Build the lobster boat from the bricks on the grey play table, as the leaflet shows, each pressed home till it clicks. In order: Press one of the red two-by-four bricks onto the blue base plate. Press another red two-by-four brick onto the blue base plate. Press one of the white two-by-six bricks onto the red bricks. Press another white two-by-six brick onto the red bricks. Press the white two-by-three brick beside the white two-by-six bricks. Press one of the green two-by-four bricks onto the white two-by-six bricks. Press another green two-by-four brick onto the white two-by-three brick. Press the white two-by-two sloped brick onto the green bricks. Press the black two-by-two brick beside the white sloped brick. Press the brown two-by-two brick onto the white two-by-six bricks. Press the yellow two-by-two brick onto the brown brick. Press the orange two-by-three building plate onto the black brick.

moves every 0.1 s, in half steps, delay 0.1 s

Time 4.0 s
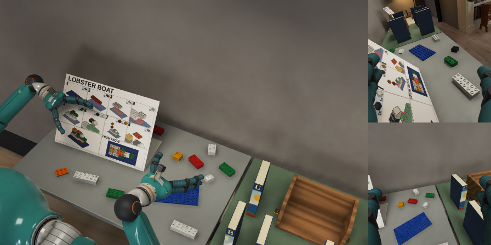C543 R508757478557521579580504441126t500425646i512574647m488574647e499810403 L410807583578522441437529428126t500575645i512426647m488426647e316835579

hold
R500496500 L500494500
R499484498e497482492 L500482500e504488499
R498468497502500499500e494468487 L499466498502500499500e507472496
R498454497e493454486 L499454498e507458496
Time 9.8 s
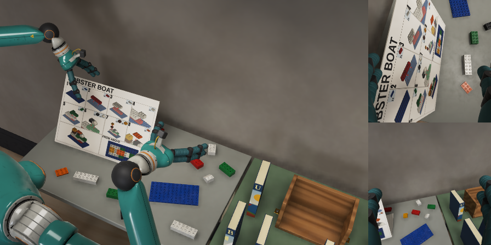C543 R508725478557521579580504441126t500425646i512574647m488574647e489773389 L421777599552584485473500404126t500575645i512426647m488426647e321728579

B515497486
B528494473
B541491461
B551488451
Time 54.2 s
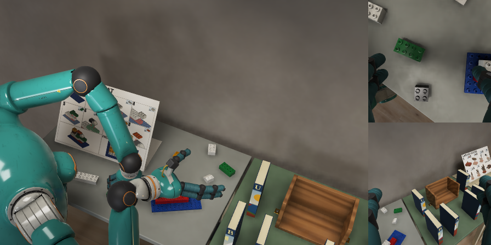C543 R521725447582521553554504416126t500425646i512574647m488574647e472773371 L465833523492593537599504513116t500567645i512434647m488434646e435719528

hold
hold
hold
L504496514498502494500
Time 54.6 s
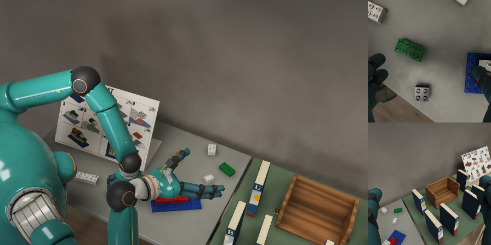C543 R521725447582521553554504416126t500425646i512574647m488574647e472773371 L465834523492593537599504513116t500567645i512434647m488434646e435719528

L511490531494506487500
L516482557490510478500
L518476577488512472500e474452558
L516474593487514470500e469456590
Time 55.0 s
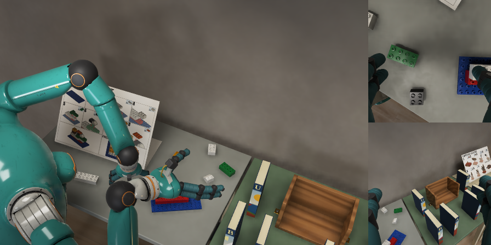C543 R521725447582521553554504416126t500425646i512574647m488574647e472773371 L468832530502594533599495509116t500567645i512434647m488434646e432713532

L509474600488516472500e461464612
L494476603490516478500e453476627
L480478597494514487500e444492636
L460488589498512494500e436510639
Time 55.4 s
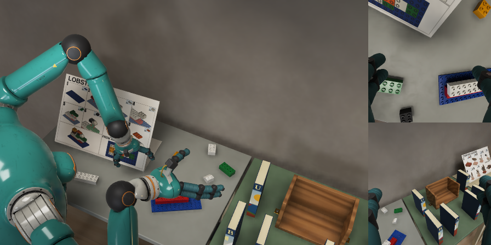C543 R520725447582521554554504416126t500425646i512574647m488574647e472773371 L470826548522594525597477501116t500567645i512434647m488434646e424705555

L445492580502510499500e426516628
L424506560503510501500e424532620
L413516536504510502500e427542606
L407526509505510504500e442556586
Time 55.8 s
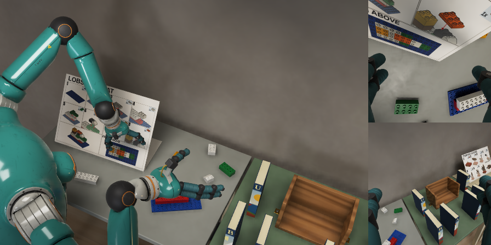C543 R520725447582521554554504416126t500425646i512574647m488574647e472773371 L458824567528594521596473492116t500567645i512434647m488434646e409709583

L408532489508510504500e460568570
L414540468511508509500e497576543
L420542452515506512500
L429544439520506516500
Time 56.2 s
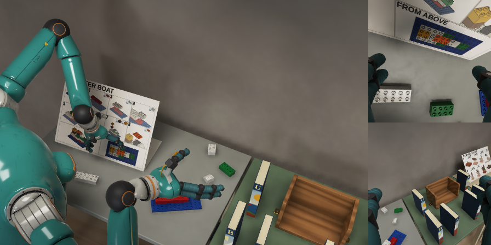C543 R520725447582521554554504416126t500425646i512574647m488574647e472773371 L441830567527594523596477485116t500567645i512434647m488434646e401723598

L438546436524504518500
L449542438524504518500e612566412
L459534446522504514500e593560409
L473524460517502511500
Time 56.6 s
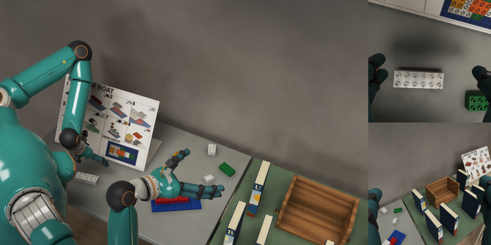C543 R521725447582521553554504416126t500425646i512574647m488574647e472773371 L426840554517592536597491478116t500567645i512434647m488434646e422737585

L483516475510500508500
L492508488
hold
hold
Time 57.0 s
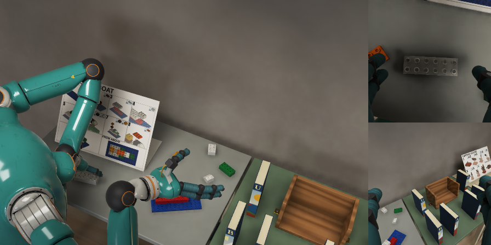C543 R520725447582521553554504416126t500425646i512574647m488574647e472773371 L420844546511588546597500477116t500567645i512434647m488434646e431745574

hold
L504504502494500502500
L505510504486500504500
L504518507478502507500
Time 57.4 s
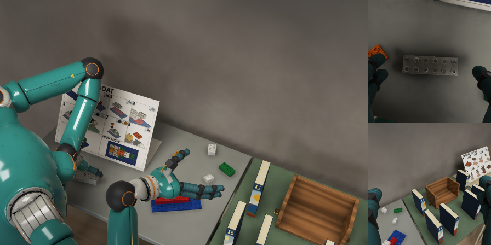C543 R520725447582521553554504416126t500425646i512574647m488574647e472773371 L421845547510590543597500477116t500567645i512434647m488434646e430744576

L506524506471502510500
L506528506468500509500
L505528504469500508500t500493500i500504500m500505500e455498551
L502524503479500504500t500492500i500505500m500506500
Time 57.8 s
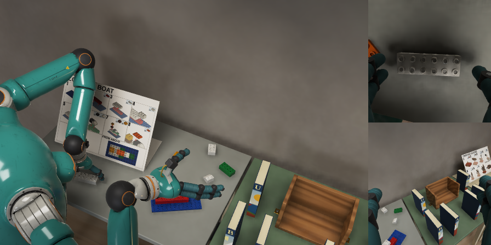C543 R520725447582521554554504416126t500425646i512574647m488574647e472773371 L422851547504597524597502476116t500567645i512434647m488434646e421743588

L501516502488500503500i500505500m500506500
Li500505500m500506501
Li500505500m500506501
Li500505500m500506500
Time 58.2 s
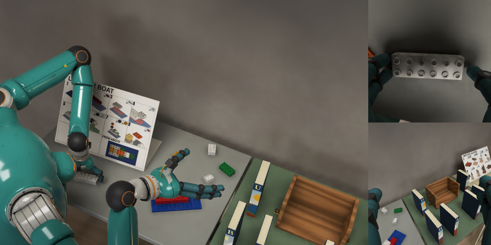C543 R520725447582521553554504416126t500425646i512574647m488574647e472773371 L422853548502599516597502475102t500560645i512440647m488441646e417744592

Lt500498501i500505500
Lt500497501i500505500m500504500
Lt500496500i500505500m500505500
Lt500496500i500505500m500505500
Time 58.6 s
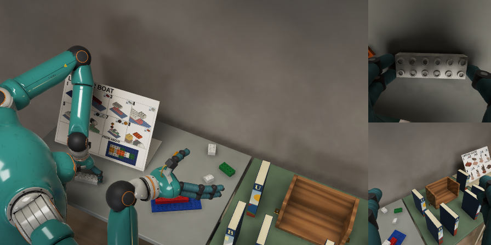C543 R520725447582521553554504416126t500425646i512574647m488574647e472773371 L422853548502599516597502476094t500558646i512446647m488447647e417744592

Lt500501500i500501500m500501500
Lt500486501i500510501m500510501
Lt500471499i500520500m500520500
Lt500460495i500529497m500529497
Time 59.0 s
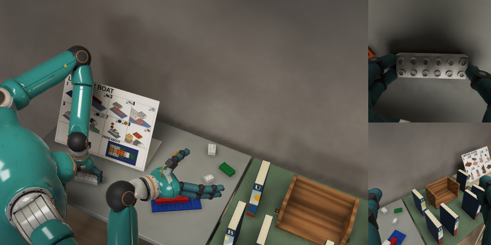C543 R520725447582521553554504416126t500425646i512574647m488574647e472773371 L422853548502599516597502476091t500557646i512449647m488449647e417744592

L500502500m500529497
Lt500460494i500531496m500532496
Li500531497
hold
L500500500
L500492500499500498500
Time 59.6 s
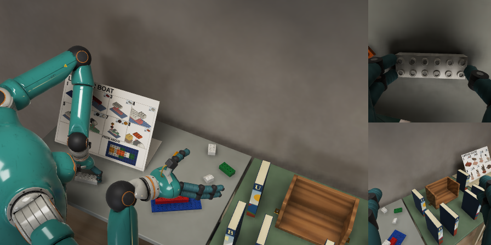C543 R520725447582521553554504416126t500425646i512574647m488574647e472773371 L422853548502599516597502475089t500555645i512449646m488449647e417744592

L500480500
L505460497497492495500
L513440494496484491500i500528497e478452507
L527428487497472488500e483442499
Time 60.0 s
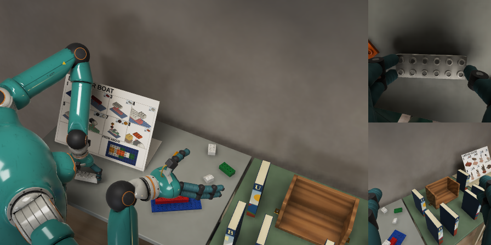C543 R520725447582521553554504416126t500425646i512574647m488574647e472773371 L422849547503599515597500478088t500555645i512451647m488449647e415740593

L545426477497462488500e491446489
L559438470499458498500
L566456469500460507500
L553478472501470512500
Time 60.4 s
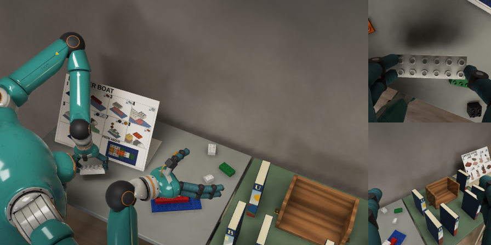C543 R520725447582521553554504416126t500425646i512574647m488574647e472773371 L431834543506599514600493503088t500555645i512451647m488449647e414729591

L537488480501480512500
L518496491
L505500497499498503500
hold
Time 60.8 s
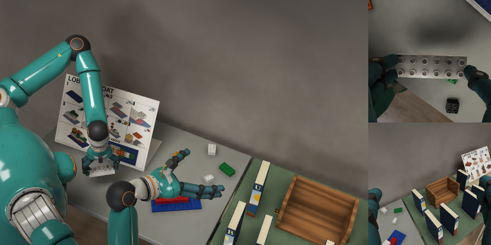C543 R521725447582521553554504416126t500425646i512574647m488574647e472773371 L439830538496599515598501519088t500555645i512451647m488449647e419728585

L500500500
B501500500
B504496499
B511491496
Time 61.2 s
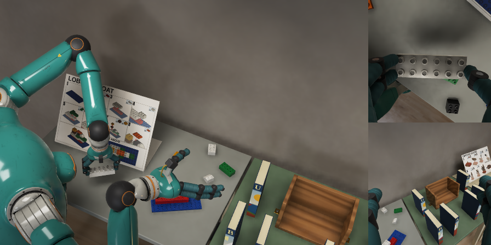C543 R520725447582521553554504416126t500425646i512574647m488574647e472773371 L439830538496599515598501519088t500555645i512451647m488449647e419728586

B520484494
B528477491
B534472490
B538469488
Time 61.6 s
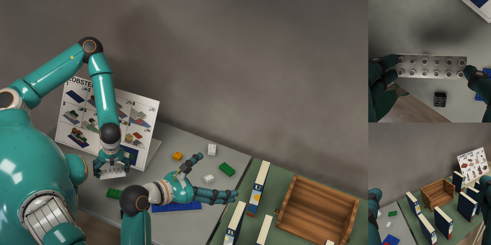C543 R532725442583521552552504415126t500425646i512574647m488574647e480773368 L452831535496599515599501517088t500555645i512451647m488449647e430728583

B541466487
B543465487
B542465487
B540467487
